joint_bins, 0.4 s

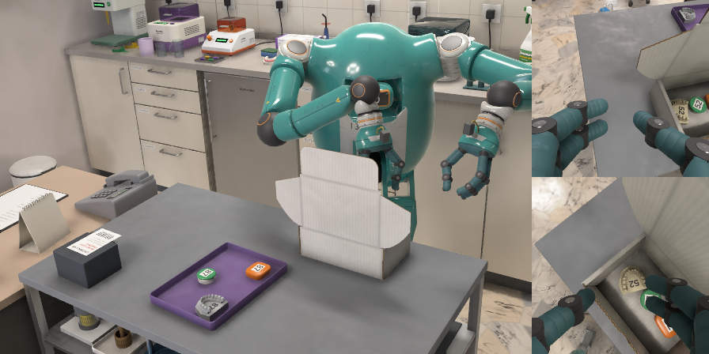R joints 76 23 -38 94 48 -102 130, 542 10 189, 38 17 -91, 41 -91 0, 48, tips 0 -33 146, 12 32 147, -12 32 147. L joints 72 60 -43 91 -97 61 -92, 626 168 225, 49 -47 -74, -69 -72 0, 24, tips 0 21 146, 12 -20 147, -12 -20 147. Torso joints 471. Base. Camera 1928 -53 853, -90 -14 -41, -13 99 -7

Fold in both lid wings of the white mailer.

128 128 128 128 128 128 128 99 128 128 128 128 128 128 128 128 128 128 128 128 128 128 128 128 49 128 128 128 128 128 128 128 128 128 128 140 183 108
